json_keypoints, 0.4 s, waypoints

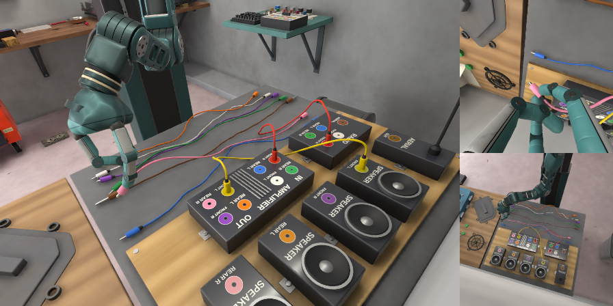R 400 -310 130, 44 -16 -89, 28 96 -3, 21, tips 0 29 104, 12 7 151, -12 7 151. Base. Camera 791 -368 436, -63 48 -61, 65 76 -8
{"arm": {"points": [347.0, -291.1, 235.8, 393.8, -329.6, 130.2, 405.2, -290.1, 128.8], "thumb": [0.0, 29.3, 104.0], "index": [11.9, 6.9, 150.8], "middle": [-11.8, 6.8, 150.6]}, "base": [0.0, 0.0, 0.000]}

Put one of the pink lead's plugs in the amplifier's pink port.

{"arm": {"points": [361.5, -291.8, 248.8, 424.2, -286.3, 145.7, 434.1, -264.7, 156.2], "index": [-1.4, -0.7, 143.2], "middle": [1.3, 0.8, 143.0]}, "base": [-0.1, 0.0, 0.000]}
